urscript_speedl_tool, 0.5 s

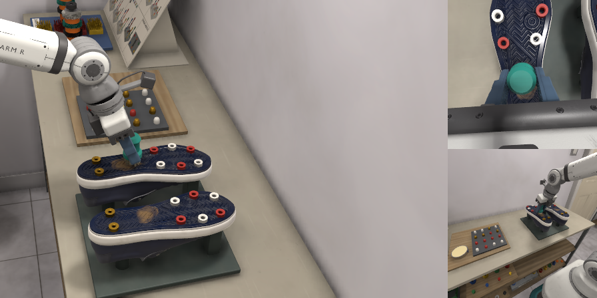R -115 717 927, 34 93 12, 33 0 -94, 36. Base. Camera 1663, 6 60 80, 100 -10 0

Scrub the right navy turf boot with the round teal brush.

speedl(in_tool([-0.039, 0.028, -0.004, 0.00, 0.00, 0.00]), a=5)
rq_move(254)
set_base([0.000, 0.000, 0.000])
